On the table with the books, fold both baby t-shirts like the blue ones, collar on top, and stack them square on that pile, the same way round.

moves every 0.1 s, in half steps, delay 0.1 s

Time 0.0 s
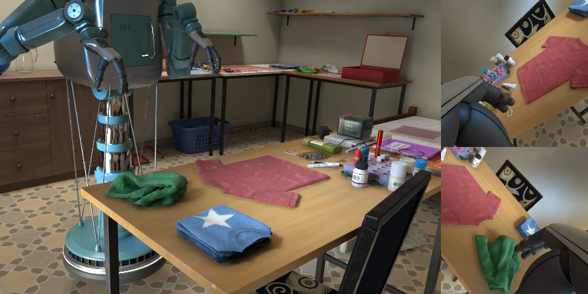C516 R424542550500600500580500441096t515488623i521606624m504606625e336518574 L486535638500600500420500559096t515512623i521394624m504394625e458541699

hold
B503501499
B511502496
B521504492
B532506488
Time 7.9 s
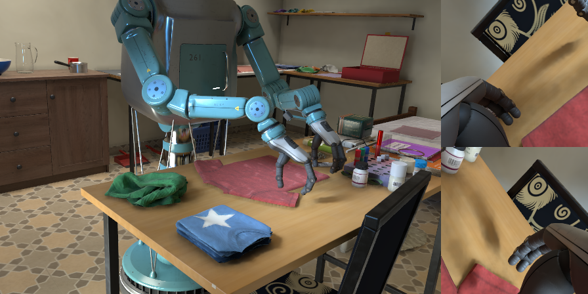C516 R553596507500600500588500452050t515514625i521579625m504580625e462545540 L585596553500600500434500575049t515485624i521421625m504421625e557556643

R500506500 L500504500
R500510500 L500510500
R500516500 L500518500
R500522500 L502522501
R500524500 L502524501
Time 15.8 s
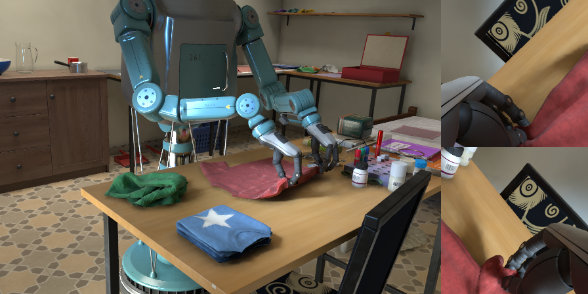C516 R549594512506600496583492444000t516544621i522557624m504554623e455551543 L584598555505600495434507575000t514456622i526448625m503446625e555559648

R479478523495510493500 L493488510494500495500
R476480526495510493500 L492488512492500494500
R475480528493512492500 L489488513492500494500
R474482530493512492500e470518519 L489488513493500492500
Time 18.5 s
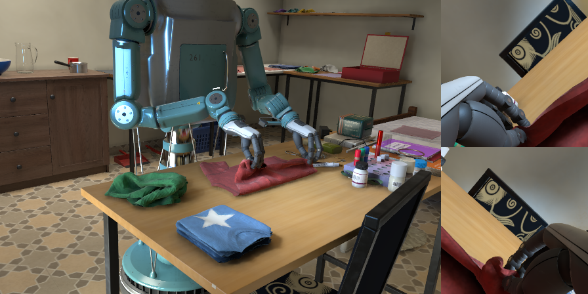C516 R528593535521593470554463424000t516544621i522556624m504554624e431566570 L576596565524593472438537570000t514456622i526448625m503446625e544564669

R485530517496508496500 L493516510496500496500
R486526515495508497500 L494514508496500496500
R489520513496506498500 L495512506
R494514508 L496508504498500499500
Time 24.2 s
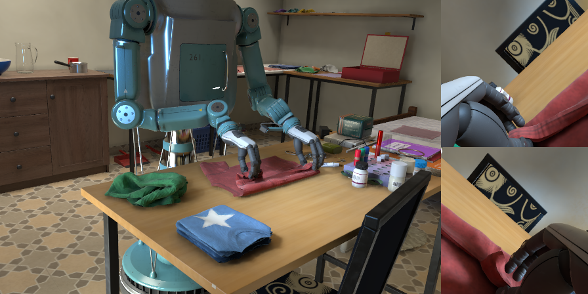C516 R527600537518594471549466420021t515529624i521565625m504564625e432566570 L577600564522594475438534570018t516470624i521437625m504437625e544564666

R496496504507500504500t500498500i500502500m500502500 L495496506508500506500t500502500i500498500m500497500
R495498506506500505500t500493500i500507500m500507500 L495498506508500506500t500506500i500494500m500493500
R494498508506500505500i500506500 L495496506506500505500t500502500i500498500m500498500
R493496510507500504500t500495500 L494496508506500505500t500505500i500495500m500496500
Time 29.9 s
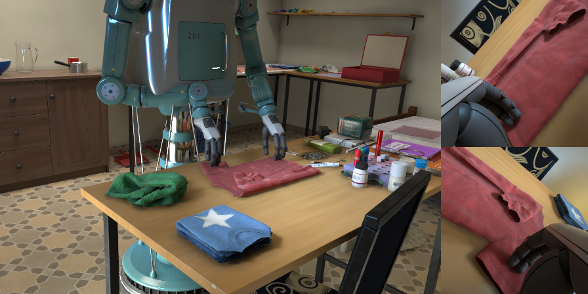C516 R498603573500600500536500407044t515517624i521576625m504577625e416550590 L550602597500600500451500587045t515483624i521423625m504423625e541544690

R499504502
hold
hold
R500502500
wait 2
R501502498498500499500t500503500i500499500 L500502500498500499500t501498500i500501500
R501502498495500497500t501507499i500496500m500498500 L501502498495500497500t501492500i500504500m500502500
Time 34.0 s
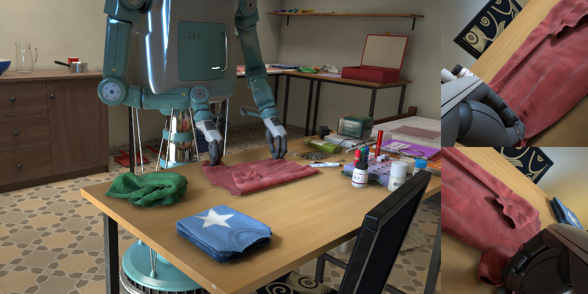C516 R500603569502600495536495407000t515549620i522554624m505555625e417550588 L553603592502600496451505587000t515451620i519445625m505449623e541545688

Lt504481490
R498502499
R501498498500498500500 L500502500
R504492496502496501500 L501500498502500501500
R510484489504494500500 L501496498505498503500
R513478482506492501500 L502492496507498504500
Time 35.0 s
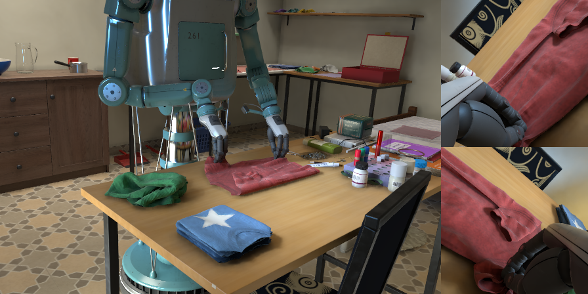C516 R504596564499600501545502411000t515549620i522554624m505555625e420550582 L553601591499600502449498586000t515451620i520446625m505449623e543545684

R520476479507488504500 L505492494506496505500
R520478479507486504500 L507494495507496504500
R521480477507486504500 L508494493507496504500
R519482476504486504500i498483492 L506494492507496504500
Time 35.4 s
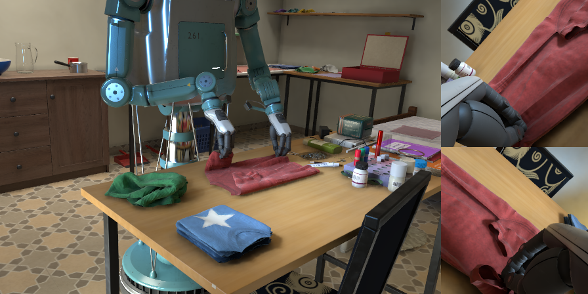C516 R508591560496600506553507415000t515549620i522554624m505555625e424550576 L555599590496600507447492584000t515451620i520446625m505449623e544546680

R521482477504484504500 L507494490505494503500
R521484477507484504500 L508496493504494504500
R521488477507486504500 L508496493506496505500
R521492475504486504500 L508498493507496504500
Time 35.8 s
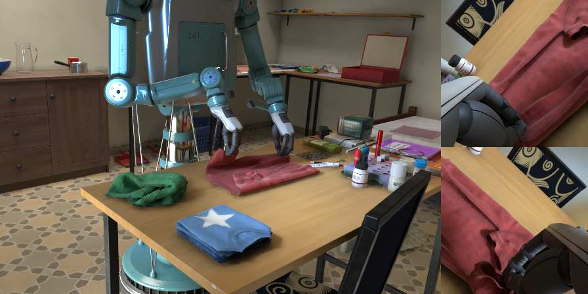C516 R512588556493599510561512421000t515549620i520554625m505555625e428549571 L556598589493599510444488582000t515451620i520446625m505449623e544546677

R522496478504488504500 L506498492505496503500
R521502477506490505500 L506500492504496504500
R521506477506490505500 L508502493506496505500
R521506477504490504500e521486462 L506502492506496505500
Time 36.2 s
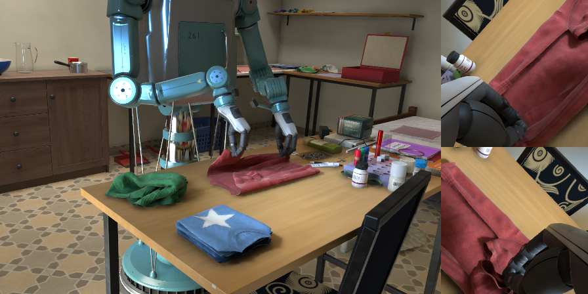C516 R516588550487598513567518428000t515549620i520554625m505555625e434548565 L557598587489598515442482580000t515451620i520446625m505449623e546546672

R521508477504490504500e519482453 L506502492505496503500
R519510476504490504500e521482462 L506502492505496503500
R520512479504492504500 L508502493504496504500
R519512480504492504500 L507502495506496505500
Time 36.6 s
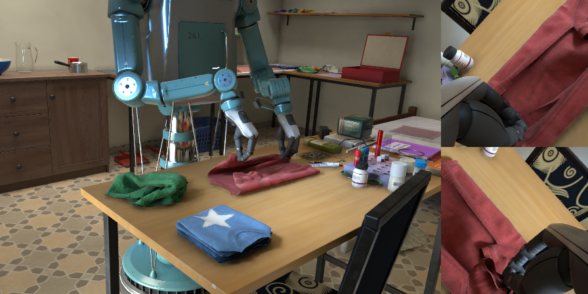C516 R520589545483597515572523434000t515549620i520554625m505555625e439544557 L559598586486597518441477577000t515451620i520446625m505449623e546546668

R518514482504492504500 L505504494506496505500
R515516483504490504500 L505504494505496503500
R515518483504490504500 L505504494505496503500
R516520481504492504500m500491495 L505506494506496505500
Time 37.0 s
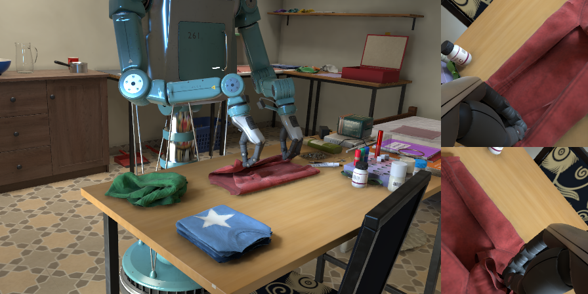C516 R524593542478596517575528440000t515549620i520554625m505555625e444542555 L560599585482596522439472574000t515451620i520446625m505449623e547546665

R517522484504492504500 L506506492506496505500
R513520487504492504500 L505506494504496504500
R509516491503494504500 L504504496503498504500
R506510492501496503500 L504502497502498501500
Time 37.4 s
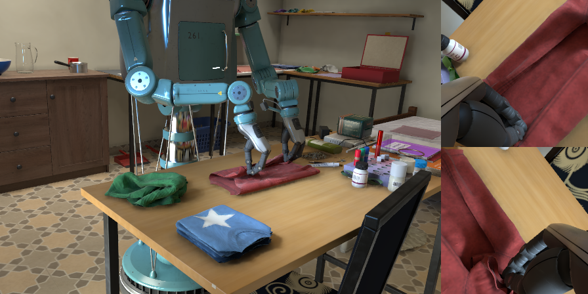C516 R527597539473594519577533445000t515549620i520554625m504555625e449540553 L561600583478594525438467571000t515451620i520446625m505449623e547546661

R504506497
hold
R500500500
hold
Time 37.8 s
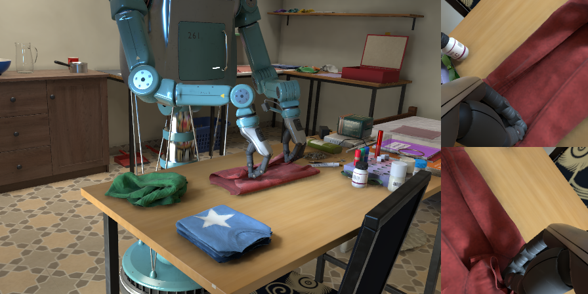C516 R527598538472594519577534446000t515549620i520554625m504555625e450540553 L561600583478594525438466571000t515451620i520446625m505449623e547546661

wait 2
R501500498 L504498497
R502498496 L505498494
R504498496 L509496491
R505498494 L511494487
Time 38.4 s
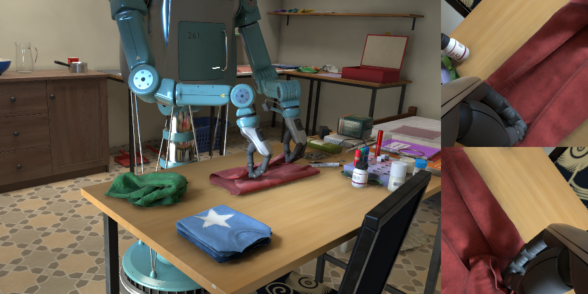C516 R528598537472594519577533446000t515549620i520554625m504555625e450540553 L562600582478594526438466571000t515451620i520446625m505449623e548545660

R506498492 L513492487
R506498492 L513496487
R505500494 L513500488
R505500494 L511502487
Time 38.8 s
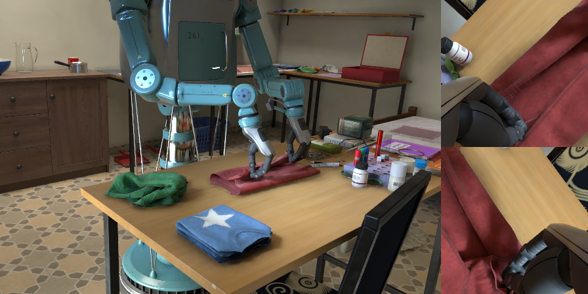C516 R529597536472594519577534446000t515549620i520554625m504555625e452539552 L565599579478594525438466571000t515451620i520446625m505449623e549545657

R506502492 L511504487
R506504492 L511506487
R506504496 L510506489
R504502497 L506504492
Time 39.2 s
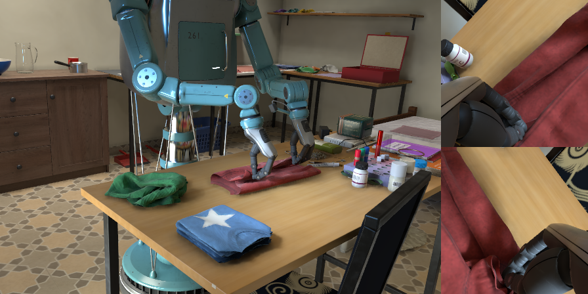C516 R530598535472594519577533446000t515549620i520554625m504555625e454538552 L567600577478594526438466571000t515451620i520446625m505449623e550544654

hold
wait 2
Rt503516492i500484493m500492496
Rt502505498i500492497m500496498
R501500498499500497500t501491503i500501500m500501500 L503500499496500498500t503488495i500514494m500503499
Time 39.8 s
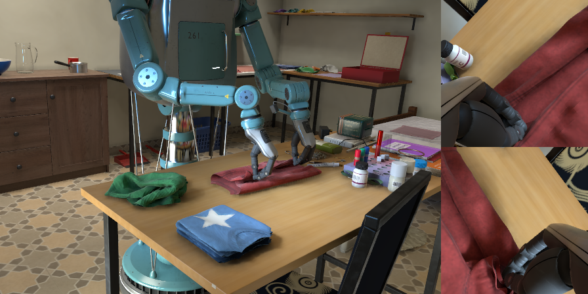C516 R530598534472594519577533446000t515549620i521554625m504555625e454538552 L567600576478594525438466571000t515451620i520446625m505449623e550544653

R501498498496500494500t500486504i498505501m500503500 L503498499495500497500t501502501i500504498m500497501
R503498499495500493500t501482504i500508501m500509501 L501496498496500496500t501515503i500495500m500491502
R504496497495500493500t501491502i500504501m500504501 L501496498494500495500t501514503i500497500m500493502
R504496496495500493500t500492500i500507500m500507500 L502496496492500494500t501517503i500492500m500490501e504500513
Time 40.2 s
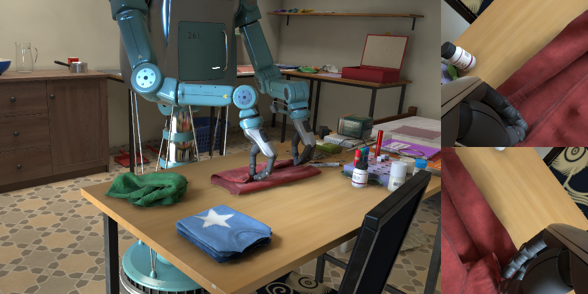C516 R531598534476596516579529445011t515534624i521559625m504560625e452539552 L568600576480595522437470572000t515458622i521444625m505444624e549544655

R503496495495500493500t500499500i500502500m500501500 L504496497492500494500t500507502i500496501m500497501
R503496495495500493500t500494500i500507500m500506500 L504494497493500492500t500508501i500492501m500493501
R503494495496500491500t500498500i500502500m500502500 L501496498493500492500t500503500i500497500m500498500
R504494496494500490500t500493500i500507500m500507500 L501496498492500494500t500507500i500493500m500493500
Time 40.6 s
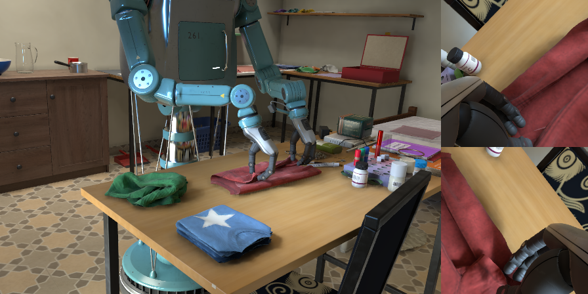C516 R532597533481597513580523444021t515529624i521565626m504565625e449540552 L568599575485597517436478573018t515470625i521436626m504436626e550544658

R505492494493500492500t500498500i500501500m500501500 L502494496492500494500t500501500i500499500m500499500
R506492492495498493500t500494500i500506500m500506500 L504490497492502494500t500505500i500495500m500494500
R509488491496494491500t500498500i500502500m500501500 L504486497494506495500t500501500i500499500m500498500
R512484490494490490500t500495500i500505500m500505500 L505480498492510494500t500506500i500494500m500494500
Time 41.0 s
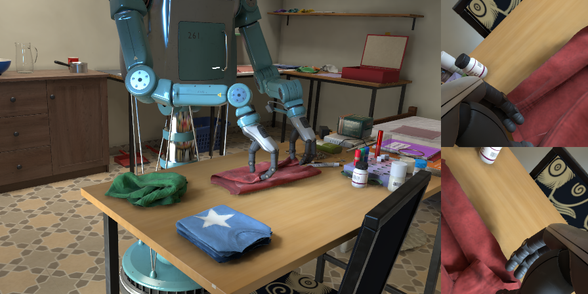C516 R533595531487599508582515445030t515524624i521569626m504570625e447540552 L569597574490599511436485575027t515474625i521432625m504432625e550545660

R512480490493488492500t500498500i500501500m500502500 L505476498492512494500t500502500i500499500m500499500
R510478494495486493500t500496500i500503500m500504500 L506476501494516495500t500505500i500495500m500495500
R511478496497482492500t500498500m500502500 L506474501494518495500t500502500i500499500m500499500
R509478500498480495500t500497500i500503500m500502500 L503474504493520496500t500504500i500496500m500497500
